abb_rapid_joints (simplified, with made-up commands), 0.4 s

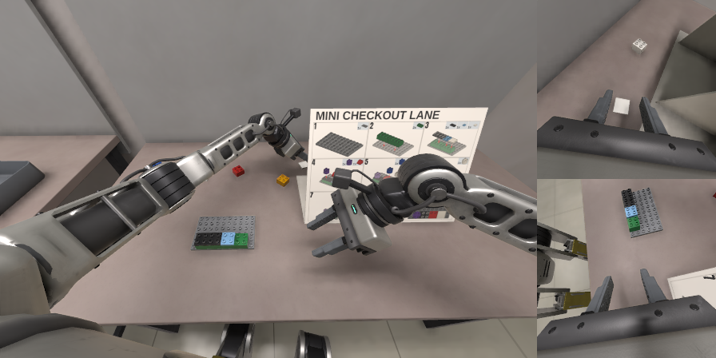R joints 58 49 -68 128 -90 68 -31, 307 -50 106, -12 58 -81, 98 21 0, 48. L joints 59 9 -50 52 -108 54 -37, 642 -16 58, 37 -64 -67, -86 -50 1, 48. Torso joints 342. Base. Camera 119 15 457, 68 13 -72, 19 -98 0
T_ROB_R: MoveAbsJ [57.8,49.4,-67.8,127.7,-90.0,68.4,-31.0], v10, fine, tool0;
T_ROB_R: g_MoveTo 48.0;
T_ROB_L: MoveAbsJ [58.6,8.5,-49.8,52.0,-108.0,53.5,-37.4], v10, fine, tool0;
T_ROB_L: g_MoveTo 47.7;
Set_torso [342.4];
Set_base [0.0,0.0,0.0];

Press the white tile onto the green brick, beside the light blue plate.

T_ROB_R: MoveAbsJ [57.8,49.4,-67.7,127.7,-90.0,68.3,-31.1], v10, fine, tool0;
T_ROB_L: MoveAbsJ [58.2,7.2,-50.0,49.4,-108.2,51.5,-38.5], v40, fine, tool0;
